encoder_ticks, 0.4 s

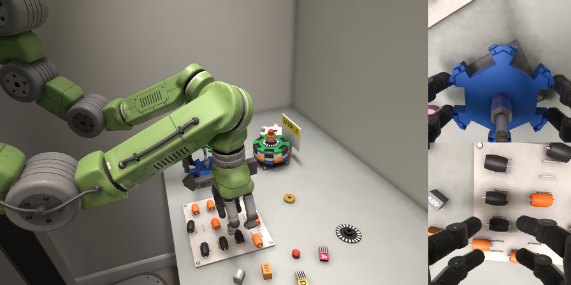R joints 3 -32 70 72 123 144 30, 424 -218 75, 0 0 -100, 0 100 0, 32, tips 18 -24 146, 18 24 146, -18 24 146, -18 -24 146. L joints -25 -10 46 74 125 142 114, 441 30 42, 0 -1 -100, -82 58 0, 95, tips 18 57 148, 18 -54 147, -18 -54 147, -18 57 147. Torso joints 718. Base. Camera 285 -613 513, 24 83 -51, 94 -33 -10
2085,1686,2847,2872,3449,3681,2390,32,18,-24,146,18,24,146,-18,24,146,-18,-24,146,1767,1929,2574,2893,3474,3659,3349,95,18,57,148,18,-54,147,-18,-54,147,-18,57,147,718,0,0,2048

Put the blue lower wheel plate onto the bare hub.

2085,1684,2856,2867,3445,3686,2377,33,18,-24,146,18,24,147,-18,24,147,-18,-24,147,1767,1931,2564,2897,3483,3647,3357,80,18,44,149,18,-31,147,-18,-31,147,-18,30,147,718,0,0,2048
